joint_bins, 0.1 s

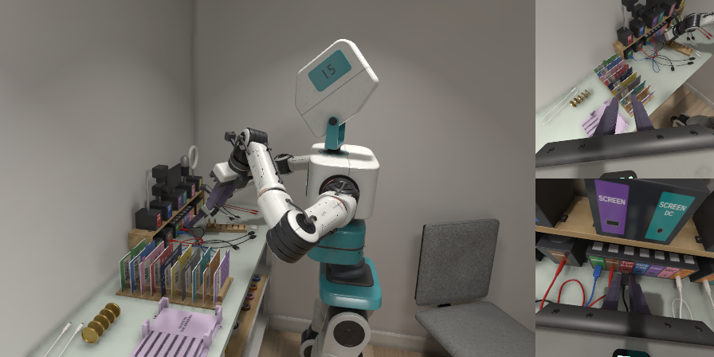R joints 68 47 -92 76 42 -39 56, 681 -327 34, 67 -2 -74, -3 -100 0, 18. L joints 96 72 -58 131 100 -85 27, 408 212 370, 47 -33 -82, -57 -82 0, 30. Torso joints 397. Base. Camera 128 1218 767, 12 -95 -29, -99 -14 5

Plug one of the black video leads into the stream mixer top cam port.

128 127 128 126 129 129 127 1 128 128 128 128 128 128 128 60 128 128 128 128
